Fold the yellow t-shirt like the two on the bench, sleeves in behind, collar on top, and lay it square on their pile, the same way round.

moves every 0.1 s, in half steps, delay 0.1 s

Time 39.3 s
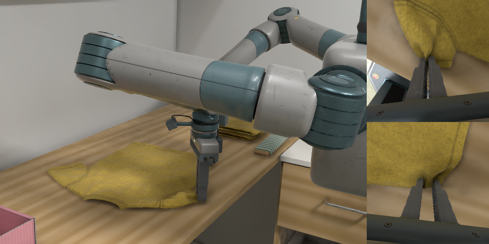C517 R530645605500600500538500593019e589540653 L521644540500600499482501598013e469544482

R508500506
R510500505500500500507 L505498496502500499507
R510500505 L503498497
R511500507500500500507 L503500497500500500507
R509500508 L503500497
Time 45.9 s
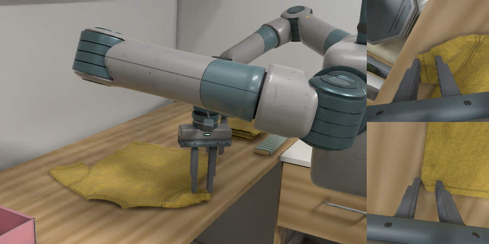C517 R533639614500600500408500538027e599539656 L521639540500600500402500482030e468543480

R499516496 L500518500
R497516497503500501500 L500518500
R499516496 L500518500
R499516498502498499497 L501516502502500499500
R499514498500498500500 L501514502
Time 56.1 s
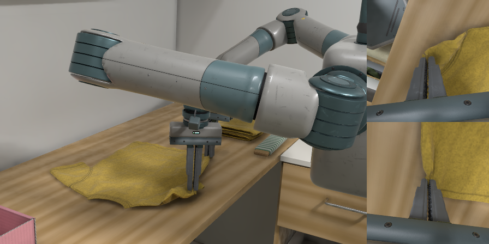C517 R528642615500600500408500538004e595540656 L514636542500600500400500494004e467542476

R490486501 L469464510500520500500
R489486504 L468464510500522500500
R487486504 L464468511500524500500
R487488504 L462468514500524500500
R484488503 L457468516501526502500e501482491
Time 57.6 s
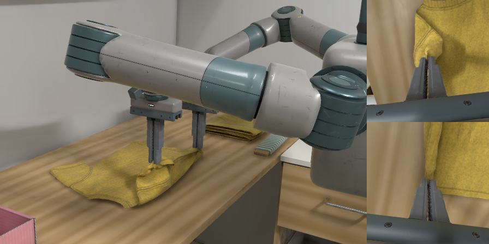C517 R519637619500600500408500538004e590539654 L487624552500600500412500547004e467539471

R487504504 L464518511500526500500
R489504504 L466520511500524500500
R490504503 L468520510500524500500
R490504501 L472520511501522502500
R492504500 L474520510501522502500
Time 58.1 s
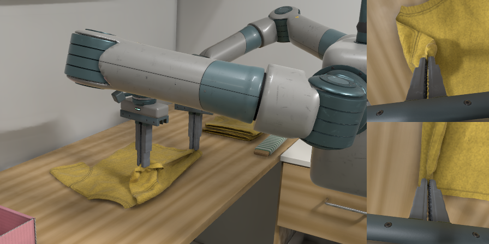C517 R516639620500600500408500538004e588539653 L480629555500600500422500562004e466543473

R492504500 L477520507503518501500
R492504502 L477518507502516499500
R492504502 L479518507500516500500
R494504500 L481518506500514500500
R496506499 L485518505500514500500
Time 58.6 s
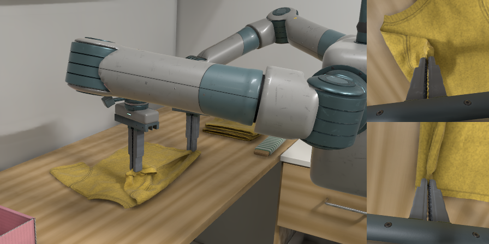C517 R514640621500600500408500538004e586540653 L475633557500600500430500571004e466546474

R496506499 L485518505501512502500
R496504501 L487518504501512502500
R496504501 L489516504501512502500
R498504501 L490516503500510500500
R497504499 L492514502500510500500
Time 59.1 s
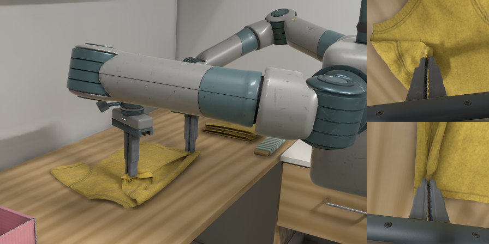C517 R513642621500600500408500538004e586541652 L472637558499600500436500577004e466549475

L496510499
L497504499
hold
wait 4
L499500498
L499504498502502499500
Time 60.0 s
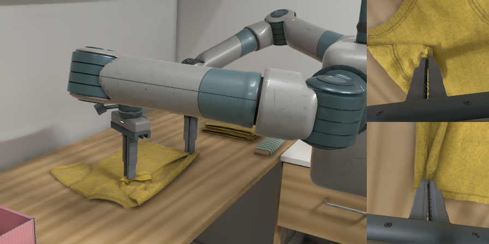C517 R513642621500600500408500538004e585541652 L472638558499600500438500579004e466550476

R502500499 L498508501
R502502499 L498512501500504500500
R500504500499498498500 L498512501500504500500
L498514501500504500500
R499502498 L498512501500504500500
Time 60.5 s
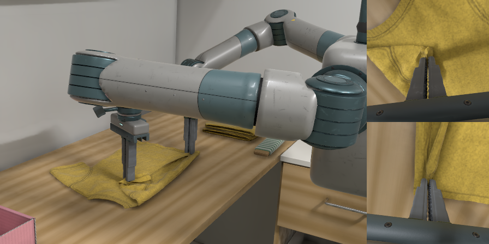C517 R513643622500600500407500538004e585542652 L471641559500600500440500580004e466552476

R501502497500500500512 L498510501500504500512
R497502499 L497506503
R496500499 L495502504
R492498500 L494500506
R492498500 L494498506
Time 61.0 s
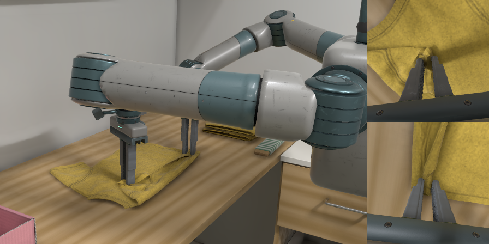C517 R512643622500600500407501538016e584542652 L470643560500600500442500581016e467553477

R492498502 L495498506
R490498503 L494498506
R487498504 L490498509
R483498505 L490498514
R479498507 L488498516
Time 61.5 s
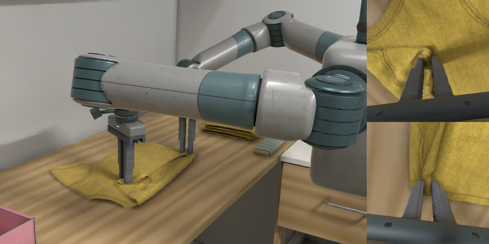C517 R510643623501600500407501537016e583543651 L468643562500600500442500581016e467554479

R477498507e480498489 L486498517
R477496507e480496489 L486496517e510500524
R477492507503500501509e480498489 L486492517500500500509
R479488507 L486488517
R480482508 L486482517
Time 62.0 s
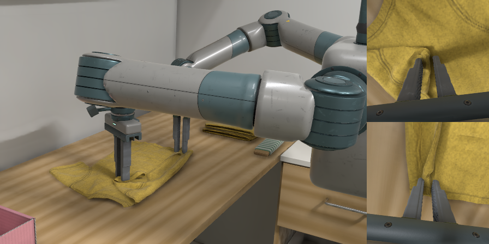C517 R505643625500600500407500538025e579542650 L465642566500600500442500581025e468553483

R476474510500500500500 L483474520
R471464509 L480464523
R466458511 L479460527
R466458511 L479460527
R476468510 L485470519
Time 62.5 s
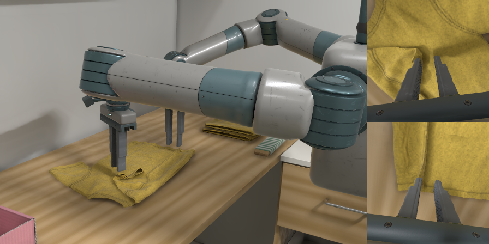C517 R499636627500600500407500537025e576541648 L461636571500600500442500581025e470551488

hold
L499492503
hold
hold
hold
hold
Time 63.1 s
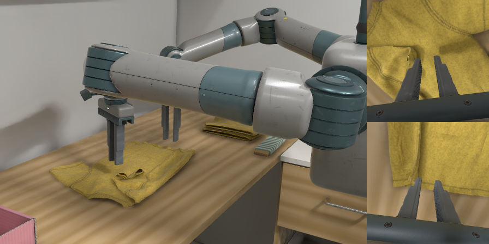C517 R497634628500600500407500538025e576540647 L460634573500600500442500581025e471550489

hold
R498498494 L500498494 B500500499
R494498487500498500500 L498498486502498499500 B501500496
R487498479500496500500 L494498475502496499500 B502500492
R480498471500494500500e469500482 L491498463500494500500 B503500487
R474498462500492500500e464498478 L488498454500492500500 B504500484
R470498457500492500500 L487498445500490500500 B505500481
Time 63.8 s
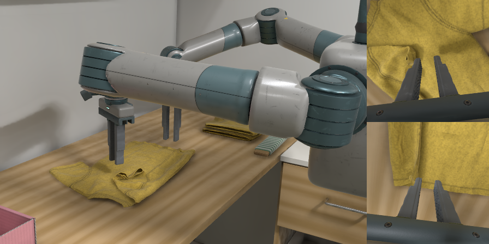C517 R498634629501600500408501538025e576540647 L460633574500600500442500582025e468550490

R466498450500490500500 L485498438500490500500 B505500480
R465498448500490500500 L484498434500490500500 B505500479
R465498448500490500500 L485498433500490500500 B505500480
R468498451500490500500 L487498437500490500500 B505500481
R469498455500490500500 L489498445500490500500 B504500483
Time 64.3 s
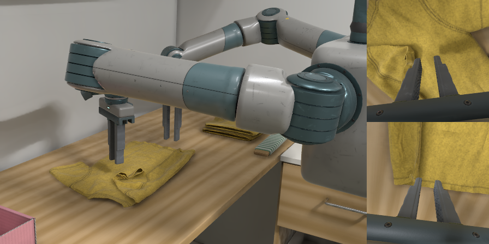C517 R498634629501600500408501538025e577540646 L460633574500600501442499582025e461548490

R475498462501492502500e466500479 L490498455 B503500486
R483496472 L493498464500494500500 B503500490
R490496482
R495498491500498500500 L498498488
hold
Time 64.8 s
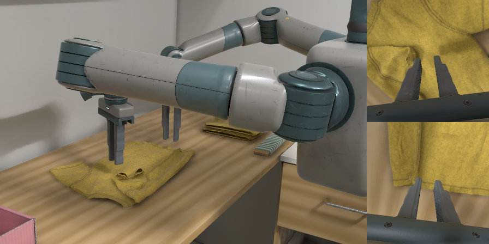C517 R497634628500600500407500538025e576540645 L460634573500600501442499581025e458548489

hold
hold
hold
R489498505 L486498502
R474498510 L468498506
R459498517 L449498510
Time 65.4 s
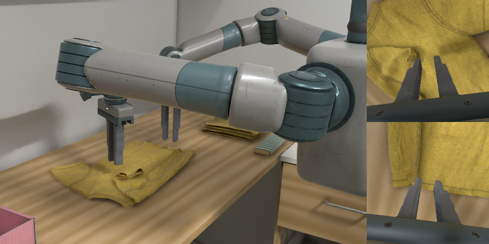C517 R496634628500600500407500537025e575540645 L459633573500600501442499581025e458548489

R450500522 L437500513
R445500525 L429500516
R441500527 L426500517
R439500527e444528461 L423500516
R437500528e442528455 L421500516
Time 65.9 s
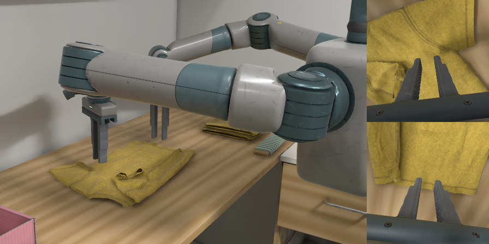C517 R485634633501600500407501537025e566545639 L445634576501600501441500581025e459551493

R439502527e439532452 L423502516
R441502527501502502500e440534449 L426504517499500503500
R447508525 L434508516
R450512522 L440512515
R456514520 L447514512
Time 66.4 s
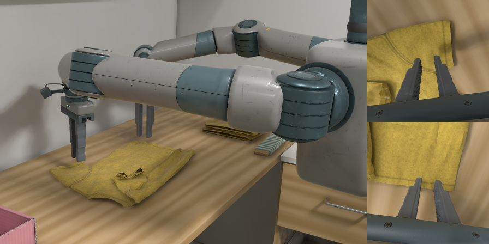C517 R472636639501600499408501538025e554551630 L429635580500600500442500581025e462555502

R463516516503500501500 L452518509
R469516514 L461518508
R478516511 L470514505
R487510506 L482510503
hold
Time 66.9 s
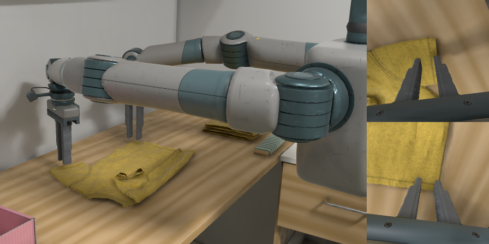C517 R465639643500600500408500538025e546558621 L420639582500600500442500581025e466560511

hold
hold
R504496499 L503496497500500500500
hold
hold
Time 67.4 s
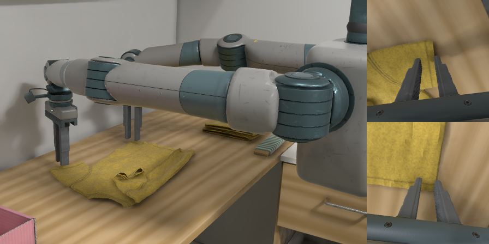C517 R464640643500600500408500538025e546559620 L419639582500600500442500581025e467560511

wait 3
R508496498 L506496498
L508496498
hold
R508498498
L503498497
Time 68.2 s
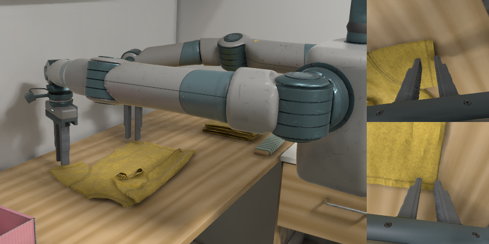C517 R464640643500600500408500538025e546558621 L420639582500600500442500581025e467560511

hold
hold
R504500499 L504502499
R504504499 L503504497
R504508499 L505508496
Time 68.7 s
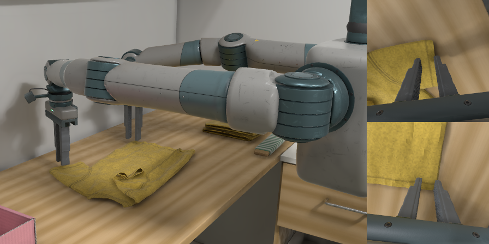C517 R464640643500600500408500538025e546558621 L420640582500600500442500581025e467560511

R504510499 L505510496
R504512499 L505514496
R504512499 L505516496
R504514499 L505516496
R504512499 L505514496
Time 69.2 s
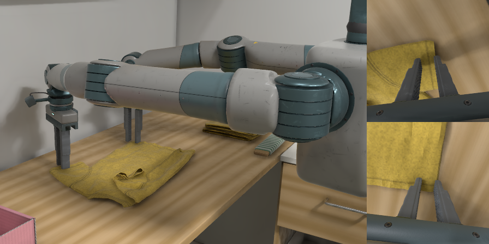C517 R464643644500600500408500538025e546561620 L420643582500600500442500581025e467562511

R506512498 L505512496
R506508498 L503510497
hold
R504500499
hold
